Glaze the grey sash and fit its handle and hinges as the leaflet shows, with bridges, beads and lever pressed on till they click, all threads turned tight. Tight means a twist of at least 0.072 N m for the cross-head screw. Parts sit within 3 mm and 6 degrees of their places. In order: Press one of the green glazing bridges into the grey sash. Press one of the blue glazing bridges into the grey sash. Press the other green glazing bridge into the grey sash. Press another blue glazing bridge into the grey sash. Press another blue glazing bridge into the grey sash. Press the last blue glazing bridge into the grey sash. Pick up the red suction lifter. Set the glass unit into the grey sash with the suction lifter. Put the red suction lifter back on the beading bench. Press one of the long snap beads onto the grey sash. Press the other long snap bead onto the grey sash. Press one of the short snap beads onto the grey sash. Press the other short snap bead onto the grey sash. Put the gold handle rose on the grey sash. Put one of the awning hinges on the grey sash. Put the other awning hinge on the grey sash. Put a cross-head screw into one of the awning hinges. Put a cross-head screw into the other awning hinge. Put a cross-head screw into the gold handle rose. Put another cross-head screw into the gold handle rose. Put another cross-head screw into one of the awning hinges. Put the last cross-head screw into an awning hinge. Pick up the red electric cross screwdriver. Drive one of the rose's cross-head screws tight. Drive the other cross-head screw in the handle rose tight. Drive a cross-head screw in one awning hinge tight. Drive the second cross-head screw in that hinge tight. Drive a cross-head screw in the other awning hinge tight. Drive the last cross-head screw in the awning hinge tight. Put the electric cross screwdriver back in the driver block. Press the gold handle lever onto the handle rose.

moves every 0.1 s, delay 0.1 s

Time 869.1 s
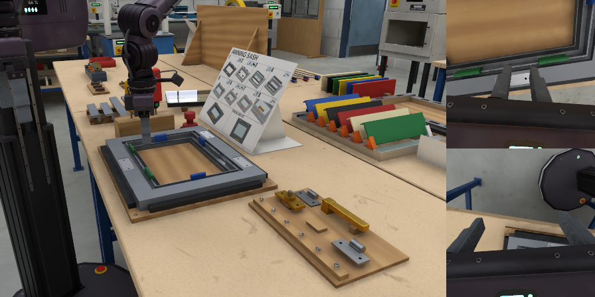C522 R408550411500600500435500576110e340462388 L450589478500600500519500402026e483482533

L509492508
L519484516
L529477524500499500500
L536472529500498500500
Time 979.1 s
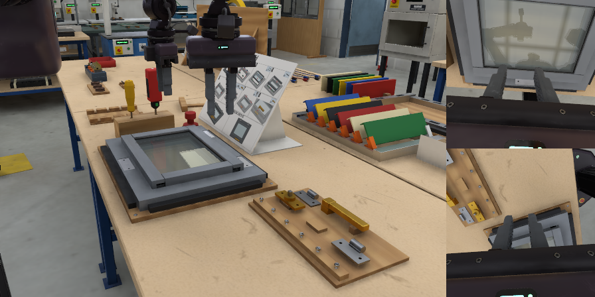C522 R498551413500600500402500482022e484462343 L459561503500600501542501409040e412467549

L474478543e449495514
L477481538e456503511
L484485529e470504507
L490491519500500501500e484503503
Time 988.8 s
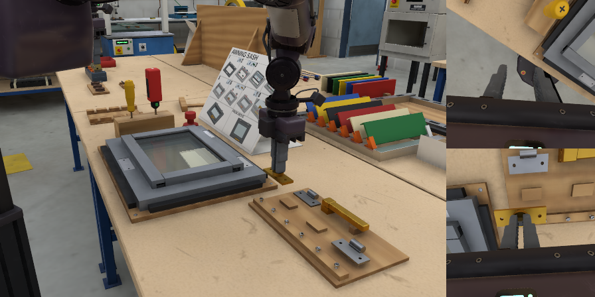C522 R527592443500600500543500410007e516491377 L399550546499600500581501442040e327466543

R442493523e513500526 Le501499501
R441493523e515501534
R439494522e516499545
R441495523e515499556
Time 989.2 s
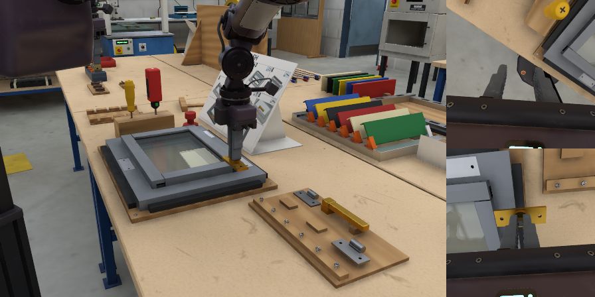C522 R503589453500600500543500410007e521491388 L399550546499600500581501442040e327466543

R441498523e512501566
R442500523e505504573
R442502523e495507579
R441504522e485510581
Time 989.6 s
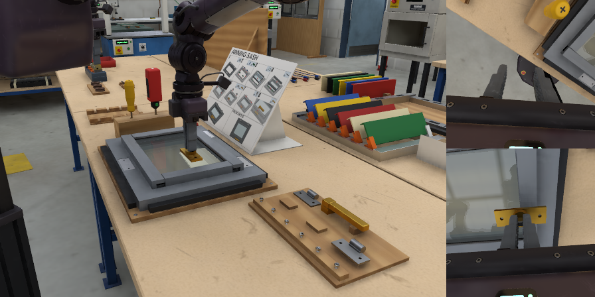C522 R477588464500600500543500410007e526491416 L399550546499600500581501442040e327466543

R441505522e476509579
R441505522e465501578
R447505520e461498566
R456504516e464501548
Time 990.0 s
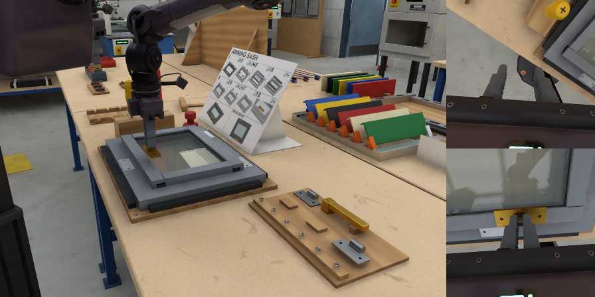C522 R451590474500600500543500410007e515494453 L399550546500600500581501442040e327466543

R469506511e471499532
R483510505501500500500e480498520
R493509501
R498504499
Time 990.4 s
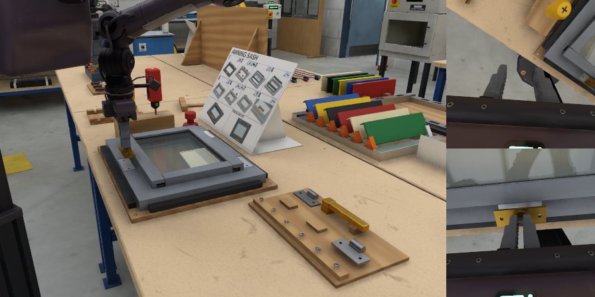C522 R436594479501600500543500410007e501494469 L398551546500600500581500442040e327465543

hold
hold
hold
hold
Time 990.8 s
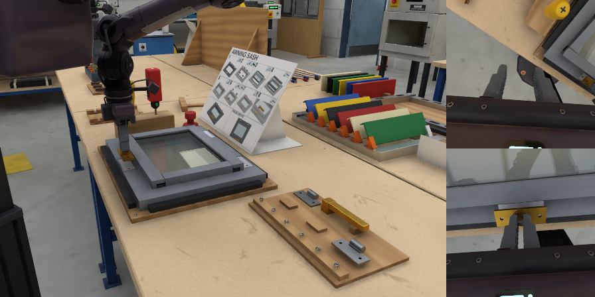C522 R435595479500600500543500410007e501495470 L399551546500600500581500442040e327466543

hold
R502500498
hold
hold
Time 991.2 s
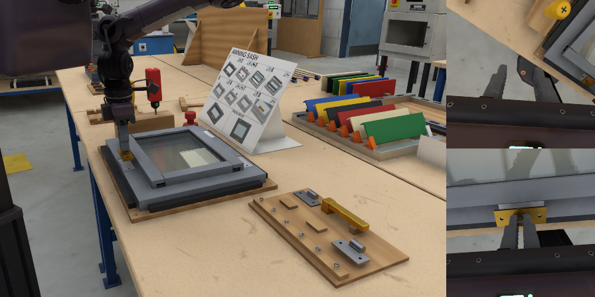C522 R436595480500600500543500410007e501495470 L398551546500600500581500442040e327466543

hold
R501506498500500496500
R502513497499500493500
R501513497500500495500
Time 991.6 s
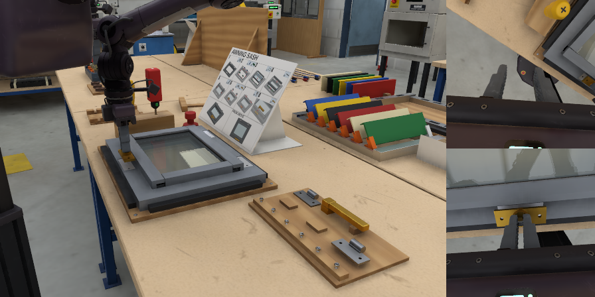C522 R436596479503600500543499410007e499495471 L399550546500600500581500442040e327466543

R500509498500500498500
R498504499
R496501499
R497500499500500501500
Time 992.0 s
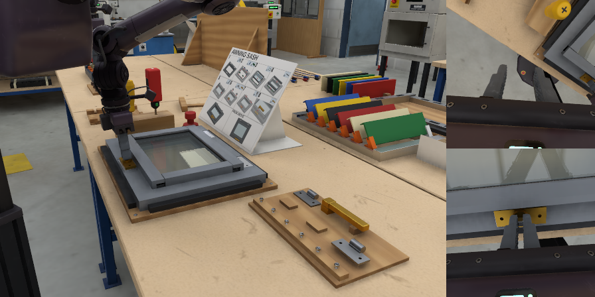C522 R436601479508600499543496410007e496498474 L398551546500600500581500442040e327465543

R498500499500500502500
R499501499500500504500
R500501499500500505500
R501501498500500505500
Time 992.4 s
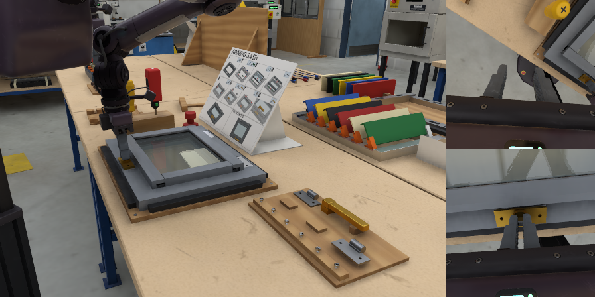C522 R435601479505600499543497410007e497499472 L398551546500600500581500442040e327466543

R502501498
R502501498
R501500498500500500500
hold
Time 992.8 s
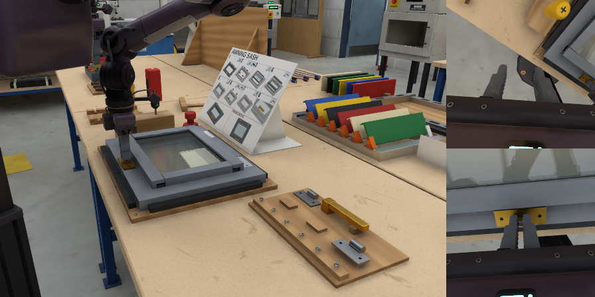C522 R435601479500600500543500410007e500499470 L398551546500600500581500442040e327466543

hold
R501501499500500500515
hold
hold
hold
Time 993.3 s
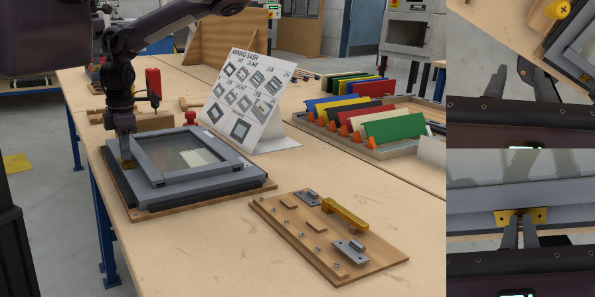C522 R435601479500600499543500410007e501499469 L398550546500600500581500442040e327466543

hold
hold
R500497499
R500487498
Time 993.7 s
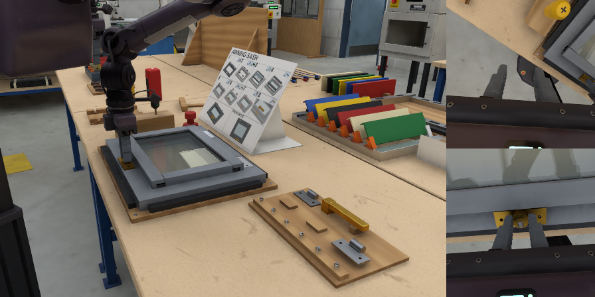C522 R436602479500600499543500410022e501499469 L398551546500600500581500442040e327466543

R501477498
R507476494
R514480489
R526487481e524484475
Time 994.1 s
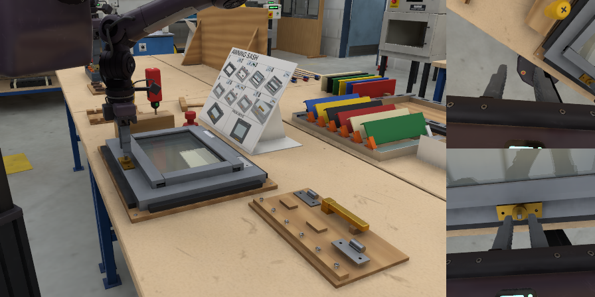C522 R437594478500600499543500410022e503494468 L398551546500600500581500442040e327466543

R537493474e531485462
R546495467e536486446
R551495464
R551494464
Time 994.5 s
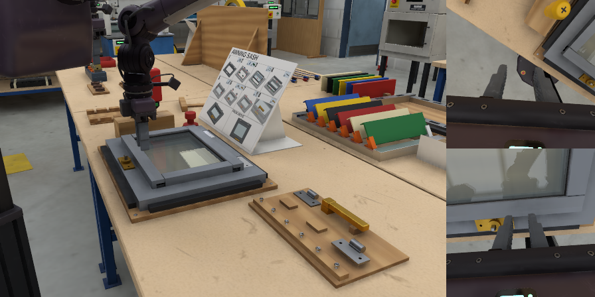C522 R453590468500600499543500410022e516487451 L398551546500600500581500442040e327466543

R549494464
R547495465
R546496467
R545498468
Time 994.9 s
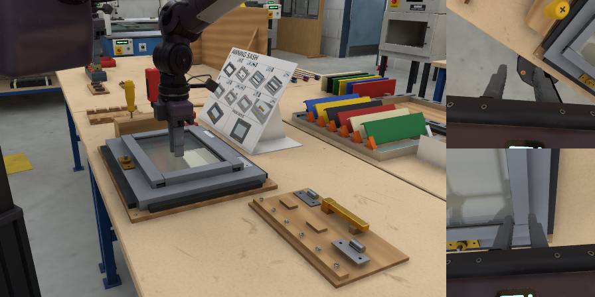C522 R475587453499600500544500410022e525484410 L399550546500600500581500442040e327466543

R544499468
R545499468
R549500466e462514443
R552502463e466499459 Le502498500
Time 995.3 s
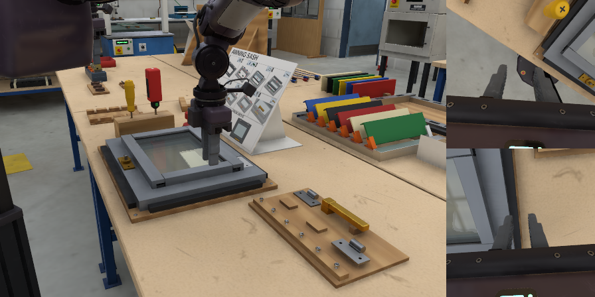C522 R495587439499600500544500410022e512493372 L399550546500600500581500442040e327466543

R553503461e475491473
R553503463e481495481
R553503464e486498487
R552505464e492501493
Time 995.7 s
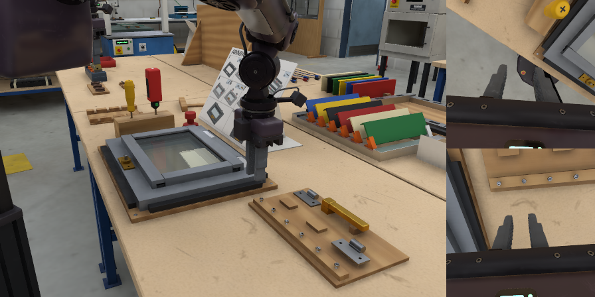C522 R519588423499600500543500410022e500492357 L399550546500600500581500442040e327465543

R551506464500501499500
R550506464
R550505465
R545505469
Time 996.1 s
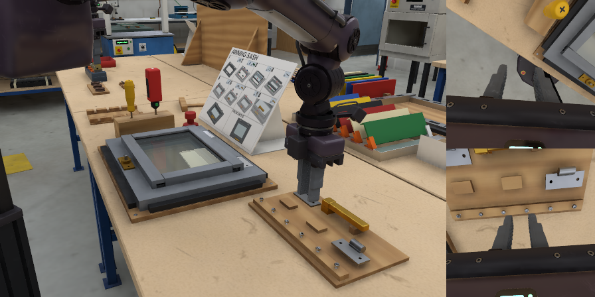C522 R542591406499600500543500410022e498492356 L399550546500600500581501442040e327465543

R536505474
R525508482
R512516490
R504522496
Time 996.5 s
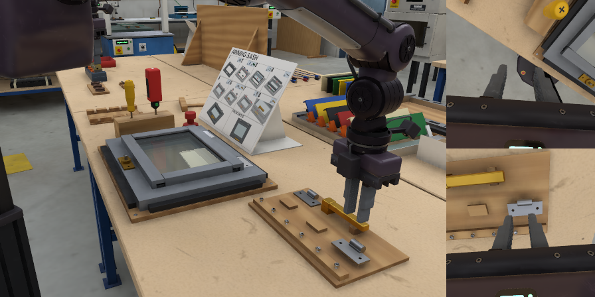C522 R559594395499600500543500410022e503491361 L399550546499600500581501442040e327465542

R500523499
R499518499
R498508499
R498501500
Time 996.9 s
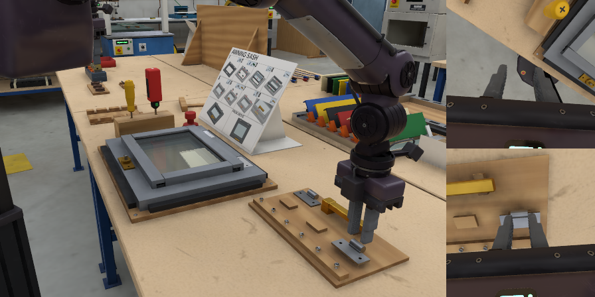C522 R561604394500600500543500410022e507491365 L399550546499600500581501442040e327465542

hold
hold
hold
hold
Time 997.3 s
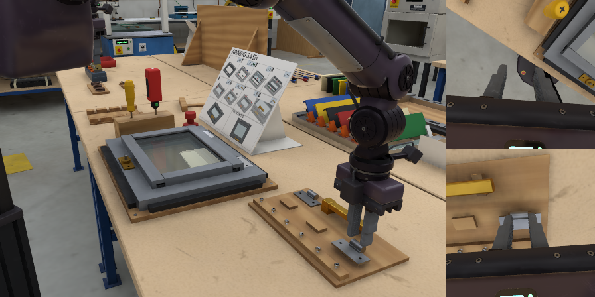C522 R561604394500600500543500410022e507491365 L399550546499600500581501442040e327465542

R498498501
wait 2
R498499500
hold
R499499500500500500519
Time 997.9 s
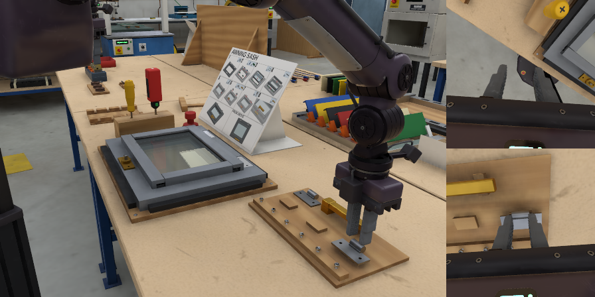C522 R560604395500600500543500410022e507491365 L399550546499600500581501442040e327465542

hold
hold
hold
hold
hold
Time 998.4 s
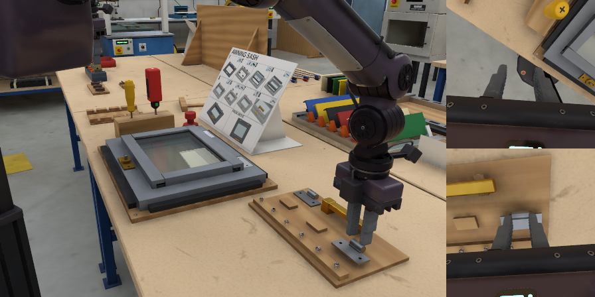C522 R560604395500600500543500410030e507491365 L399550546499600500581501442040e327465542

hold
R499502500
R500506500
R500507500
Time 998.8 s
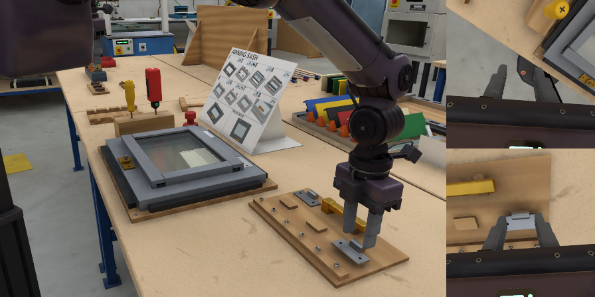C522 R560605395500600500543500410041e508491365 L399550546499600500581501442040e327465542

R499506500
R499505500
R498505500
R498503500
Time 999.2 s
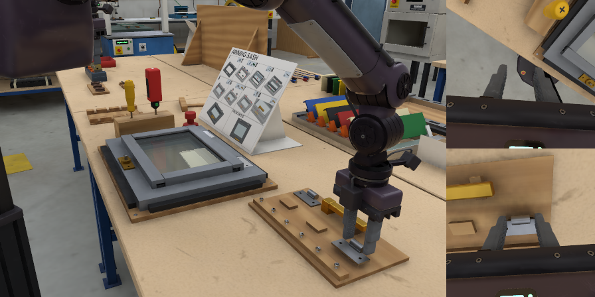C522 R561608395500600500543500410041e509491367 L399550546499600500581501442040e327465542

hold
hold
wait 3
R499499499
hold
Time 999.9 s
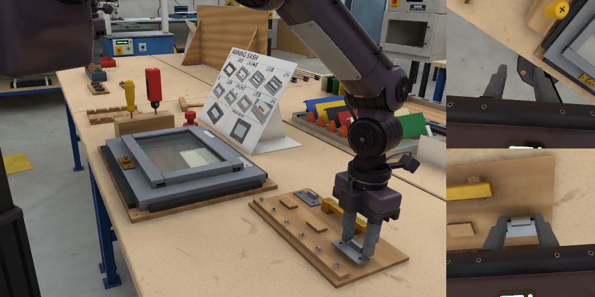C522 R561609395500600500543500410041e510492368 L399550546499600500581501442040e327465542

hold
R498499500501500500474
hold
hold
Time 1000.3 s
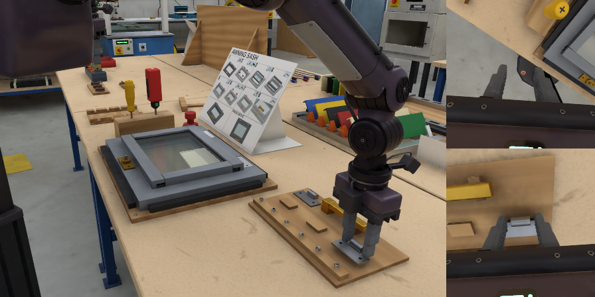C522 R561609395500600501543501410041e510492368 L399550546499600500581501442040e327465542

hold
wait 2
R499498499
R499490499
R499479500
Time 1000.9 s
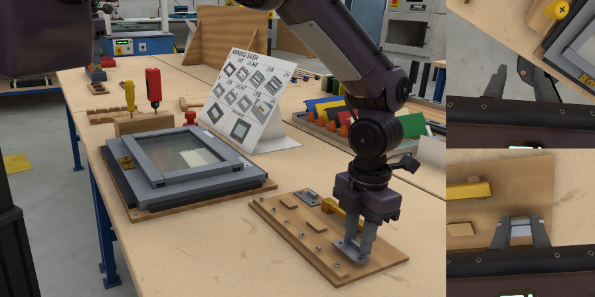C522 R561609395500600501543501410027e509491368 L399550546499600500581501442040e327465542

R496471505
R493468510e489501490
R488474521e494503494
R483484533
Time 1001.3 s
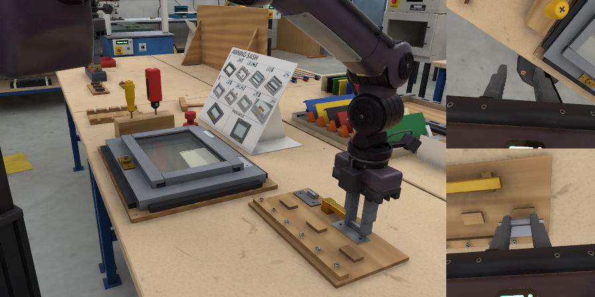C522 R559598397500600501543500410027e505491362 L399550546499600500581501442040e327465542

R478490543499499500500
R474491549
R473492552
R472493552
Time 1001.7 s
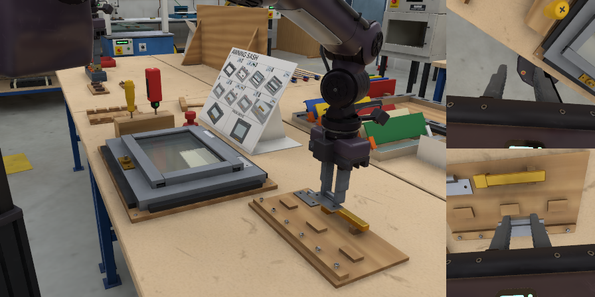C522 R551592415500600500543500410027e507491364 L399550546499600500581501442040e327465543

R472495552
R473496552
R472498552
R473500552
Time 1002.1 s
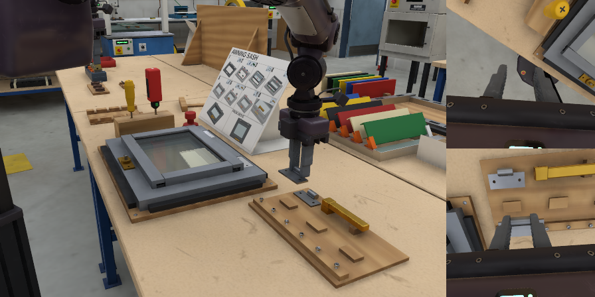C522 R539591438500600500543500410027e515491375 L399550546499600500581501442040e327465543

R473502553e521500547
R473504552
R474504551
R473505550
